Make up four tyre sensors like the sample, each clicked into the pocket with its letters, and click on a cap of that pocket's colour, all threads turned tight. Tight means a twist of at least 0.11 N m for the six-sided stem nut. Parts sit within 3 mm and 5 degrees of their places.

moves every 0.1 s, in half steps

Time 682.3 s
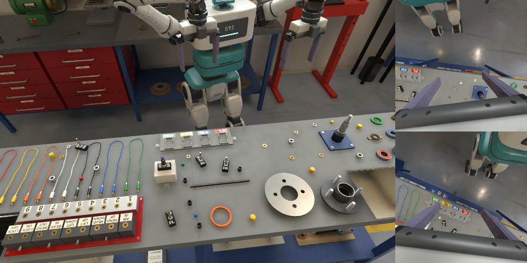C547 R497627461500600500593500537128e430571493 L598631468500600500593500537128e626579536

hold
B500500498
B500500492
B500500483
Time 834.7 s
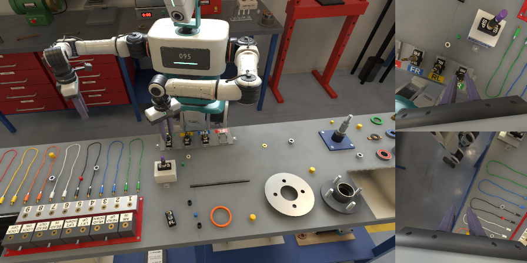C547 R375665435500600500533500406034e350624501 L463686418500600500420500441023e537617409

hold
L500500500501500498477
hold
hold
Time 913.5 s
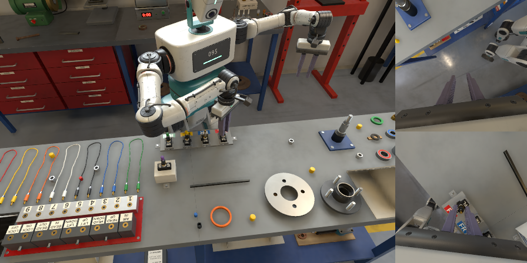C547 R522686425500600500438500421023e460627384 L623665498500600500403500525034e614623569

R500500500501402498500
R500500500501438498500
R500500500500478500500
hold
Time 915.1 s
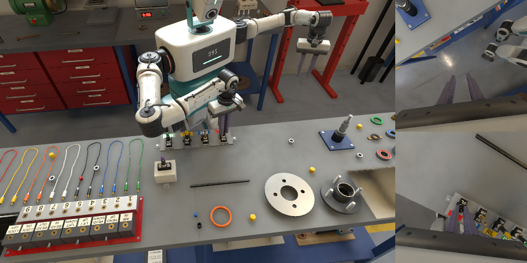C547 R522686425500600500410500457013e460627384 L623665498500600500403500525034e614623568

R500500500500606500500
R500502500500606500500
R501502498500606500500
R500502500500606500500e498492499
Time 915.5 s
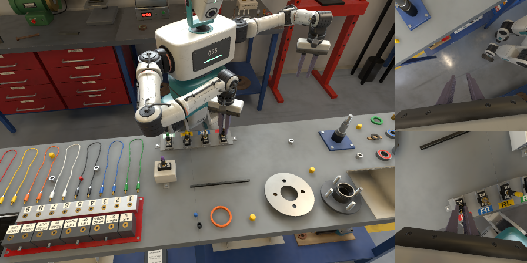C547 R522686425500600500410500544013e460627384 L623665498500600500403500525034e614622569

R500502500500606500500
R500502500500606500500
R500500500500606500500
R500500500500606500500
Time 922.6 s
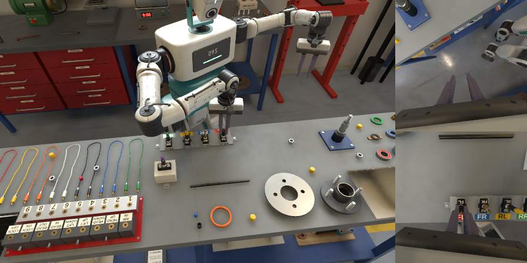C547 R522686425500600500401500516013e460626384 L623665498500600500403500525034e614622569

R500500500500606500500
R500500500500606500500
R500500500500606500500
R500500500500606500500
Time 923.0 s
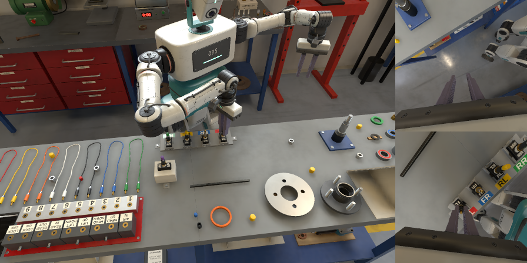C547 R522686425500600500443500582013e459627384 L623665498500600500403500525034e614622569

R500500500500606500500e500490500
R500500500499606502500
R500500500499606502500
R501500498500606500500
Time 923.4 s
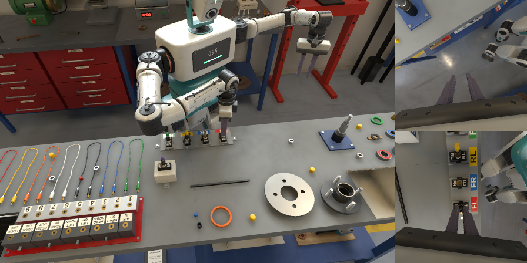C547 R522686425500600500510500599013e460625384 L623665498500600500403500525034e614622569

R501500498500606500500
R501500498500606500500
R501500498500606500500
R501500498500606500500e500492500
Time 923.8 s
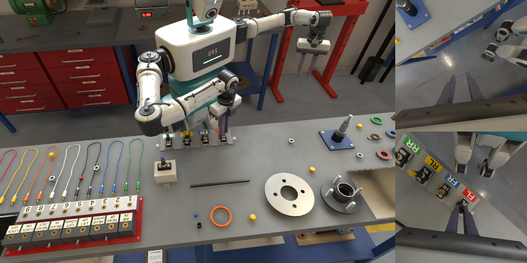C547 R522686425500600500584500553013e459626384 L623665498500600500403500525034e614622569

R501500498500606500500
R501500498500606500500
R501500498500606500500
R501500498500606500500
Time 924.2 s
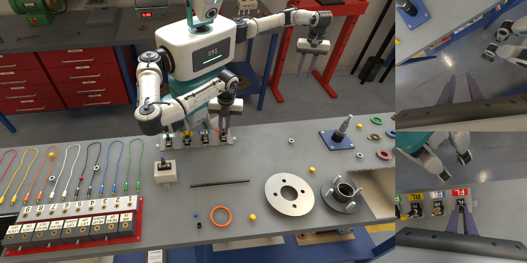C547 R522686425500600500597500476013e459625384 L623665498500600500403500525034e614622569

R500500500500600500500e501494498
R500500500500562500500
hold
R498500499500502500500
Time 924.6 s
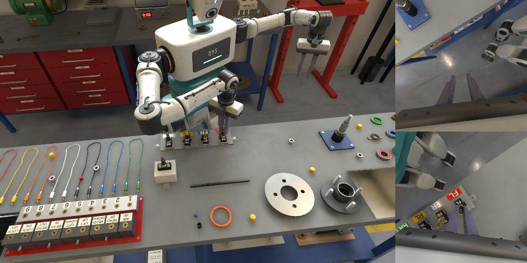C547 R522686425500600500582500442013e459624384 L623665498500600500403500525034e614622569

hold
R500500500500500500510
hold
hold
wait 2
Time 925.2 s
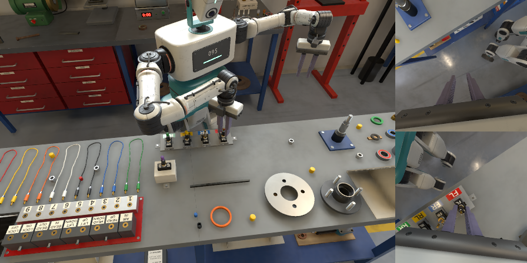C547 R522686425500600500582500442023e459624384 L623665498500600500403500525034e614622569

hold
R500500500500494500500
R500500500500456500500
R500500500500416500500
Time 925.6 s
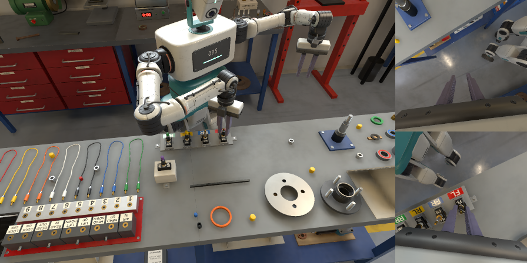C547 R522686425500600500593500462023e459625384 L623665498500600500403500525034e614622569

R500500500500398500500
R500500500499394502500
R500500500499394502500e501496498
R500500500500394500500
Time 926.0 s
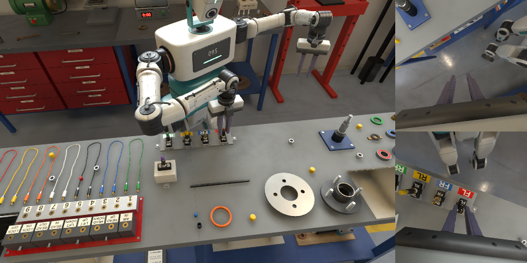C547 R523686425500600500592500540023e460625384 L623665498500600500403500525034e614622569

R498500499500394500500
R498500499500394500500
R500500500500394500500
R500500500500394500500
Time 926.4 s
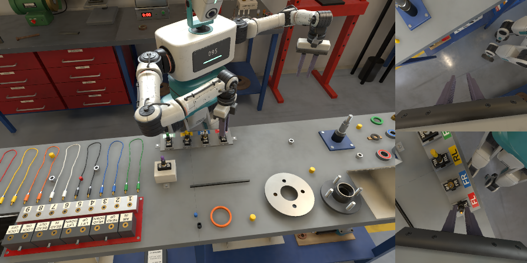C547 R522686425500600500544500590023e459626384 L623665498500600500403500525034e614622569

R500500500500394500500e500496500
R500500500500394500500
R500500500500394500500
R500500500500394500500
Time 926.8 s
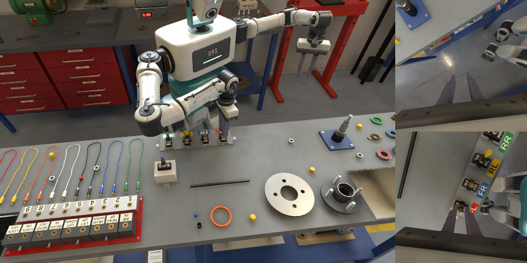C547 R522686425500600500456500590023e459626384 L623665498500600500403500525034e614622569

R500500500500394500500
R502500501498394499500
R502500501498394499500e504494501
R500500500500394500500
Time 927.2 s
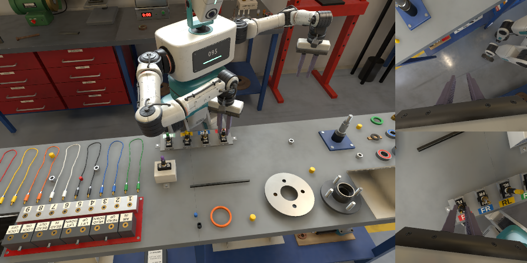C547 R522686425500600500405500530023e460626384 L623665498500600500403500525034e614623569

R500500497500396500500
R498500499500396500500
R500500500500394500500
R502500501500394500500e498498499
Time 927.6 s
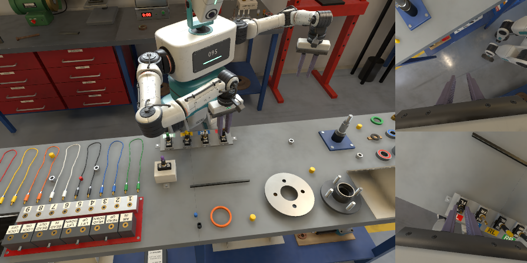C547 R522686425500600500408500461023e460627384 L623665498500600500403500525034e614623568

R500500500500394500500
R500500500500394500500
R500500500500394500500
R500500500500402500500
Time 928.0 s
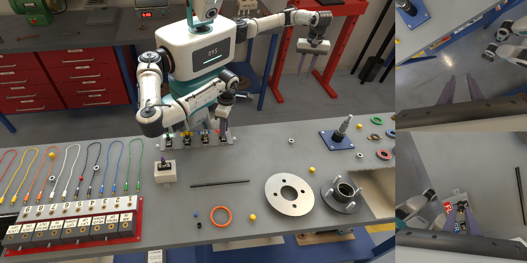C547 R522686425500600500473500404023e460627384 L623665498500600500403500525034e614622569

R500500500500438500500
hold
hold
R500500500501500498477
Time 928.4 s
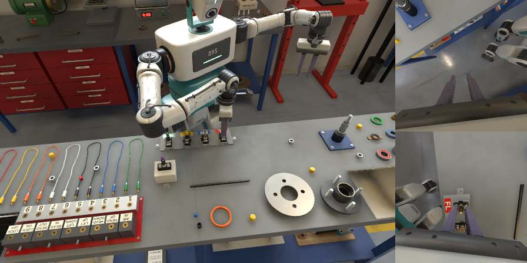C547 R522686425500600500491500400023e460628384 L623665498500600500403500525034e614622569

hold
hold
hold
hold
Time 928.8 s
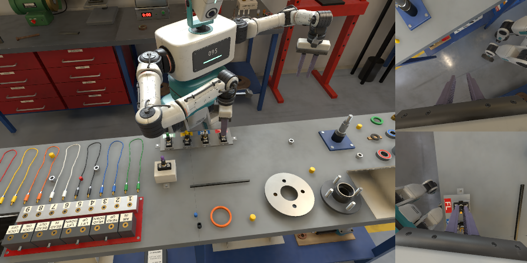C547 R522686425500600500491500400014e459628384 L623665498500600500403500525034e614622569

hold
R500500500500508500500
R500500500499546502500e501492498
R500500500499584502500
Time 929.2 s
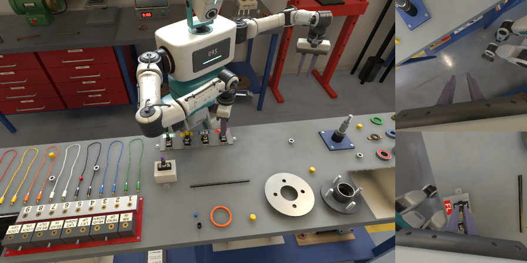C547 R522686425500600500467500405013e460627384 L623665498500600500403500525034e614623569

R500500500500602500500
R500502500500606500500
R500502500500606500500
R500502500500606500500
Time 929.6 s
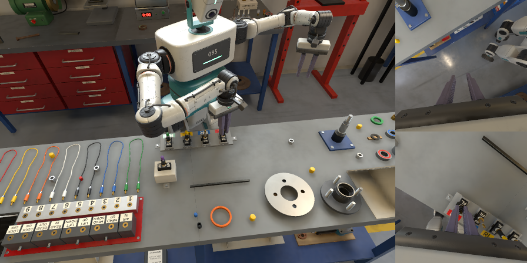C547 R522686425500600500410500457013e460627384 L623665498500600500403500525034e614623568

R500502500500606500500e500494500
R500500500500606500500
R500502500500606500500
R500502500500606500500
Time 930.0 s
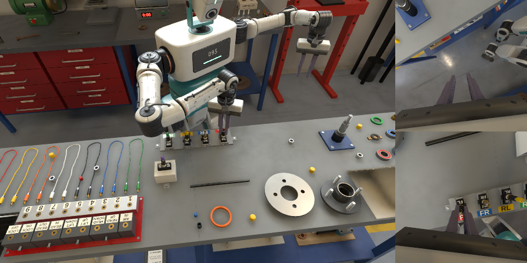C547 R522686425500600500407500536013e460627384 L623665498500600500403500525034e614623568

R500502500500606500500
R500502500500606500500e500496500
R500502500500606500500
R500502500500606500500
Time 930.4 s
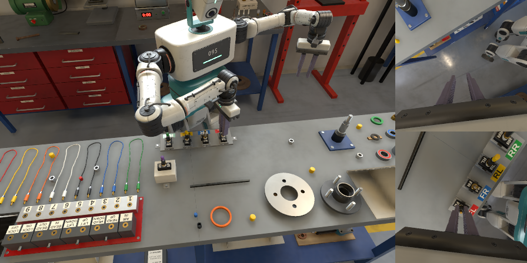C547 R522686425500600500461500592013e460626384 L623665498500600500403500525034e614622569

R500500500500604500500
R500502500500604500500e498494499
R500500500500606500500
R501500498500606500500
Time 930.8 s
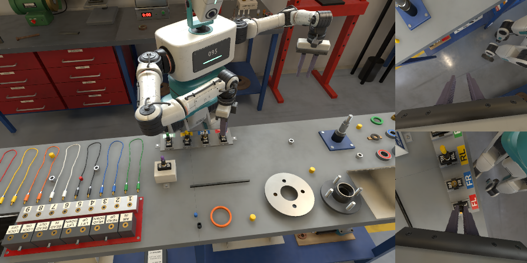C547 R522686425500600500539500592013e460625384 L623665498500600500403500525034e614623569

R501500498500606500500
R501500498500606500500
R501502498500606500500
R500502500498606499500e498490499
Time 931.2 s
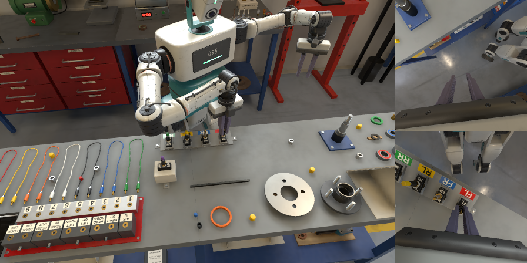C547 R522686425500600500589500545013e460626384 L623665498500600500403500525034e614623568

R500500500498606499500
R501500498500606500500
R501500498500606500500
R500500500498600499500
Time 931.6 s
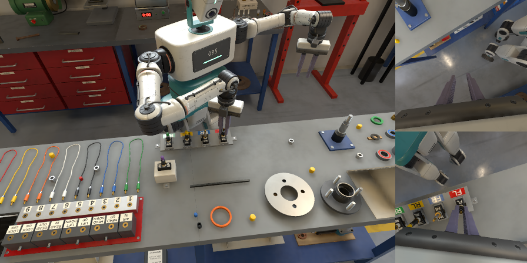C547 R522686425500600500594500466013e460625384 L623665498500600500403500525034e614622569

R500500500498562499500
R500500500500520500500
hold
R500500500500500500500
R500500500500500500510
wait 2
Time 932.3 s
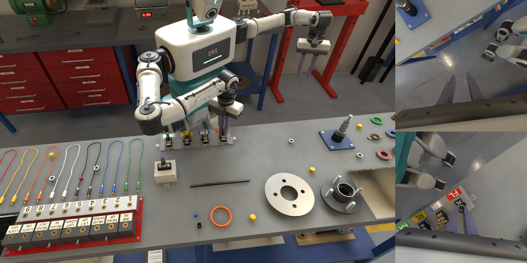C547 R522686425500600500581500442013e459625384 L623665498500600500403500525034e614622569

hold
hold
hold
R498500499500492500500
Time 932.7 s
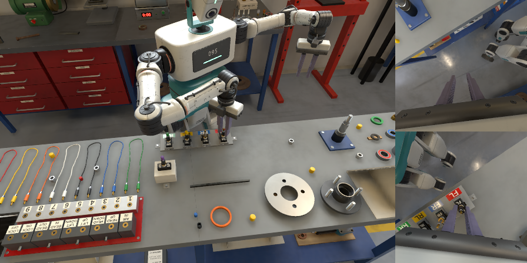C547 R522686425500600500582500442023e459625384 L623665498500600500403500525034e614622569

R498500499500456500500
R500500500500416500500
R502500501500398500500e504498501
R500500500500394500500
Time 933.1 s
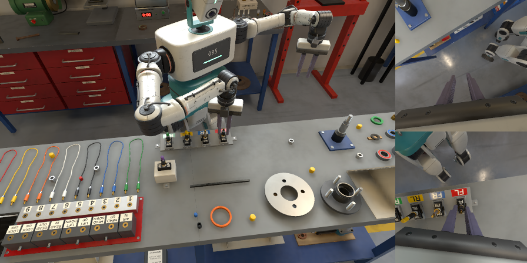C547 R522686425500600500600500491023e459625384 L623665498500600500403500525034e614622569

R500500500500394500500
R500502500500394500500
R500500500500394500500
R500500500500394500500e500496500
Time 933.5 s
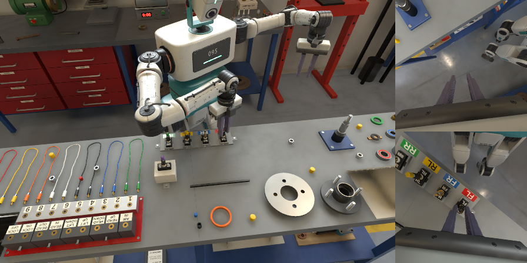C547 R522686425500600500581500558023e459626384 L623665498500600500403500525034e614622569

R500500500500394500500
R500500500500394500500
R500500500500394500500
R500500500500394500500
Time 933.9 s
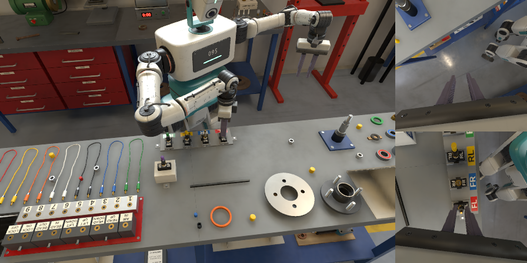C547 R522686425500600500504500600023e459626384 L623665498500600500403500525034e614622569

R500500500500394500500
R500500500500396500500e498494499
R500500500498396499500
R500500500498394499500
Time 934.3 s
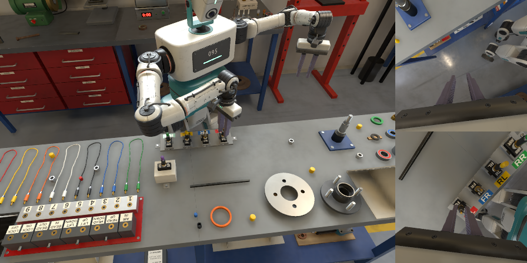C547 R522686425500600500439500579023e459626384 L623665498500600500403500525034e614623569

R500500500500394500500
R500500500500394500500
R500500500500394500500
R500500500500394500500
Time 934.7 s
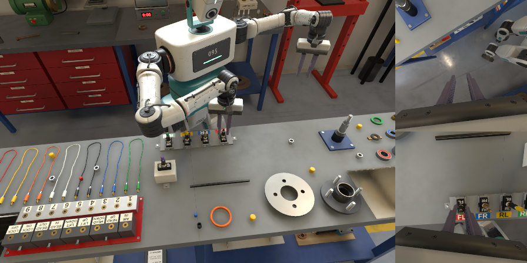C547 R522686425500600500400500501023e460627384 L623665498500600500403500525034e614622569

R501500498500394500500e500494500
R500500500500394500500
R500500500500394500500
R500502500500394500500
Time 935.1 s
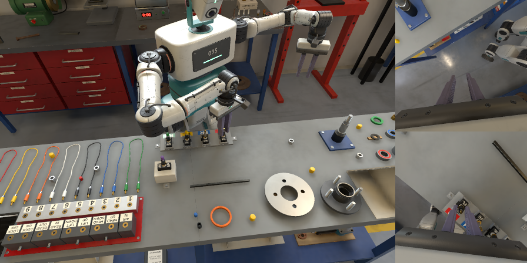C547 R522686425500600500430500428023e460627384 L623665498500600500403500525034e614622569

R500500500500394500500
R500500500500402500500
R500500500501440498500
R500500500501480498500
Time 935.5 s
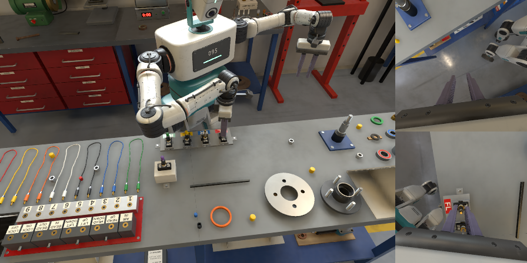C547 R522686425500600500487500401023e460628384 L623665498500600500403500525034e614622569

R500500500500496500500
R500500500500500500477
hold
hold
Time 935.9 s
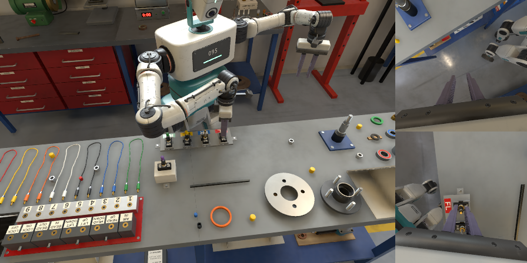C547 R522686425500600500491500400014e459628384 L623665498500600500403500525034e614622569

hold
R500500500500508500500
R500500500500544500500
R500500500500582500500e500494500
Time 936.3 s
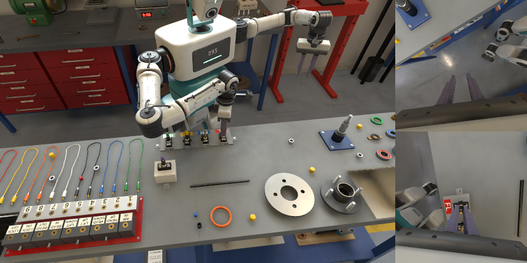C547 R522686425500600500484500401013e459628384 L623665498500600500403500525034e614622569

R500500500500600500500
R500500500500604500500
R500500500500604500500
R500500500499604502500e501492498
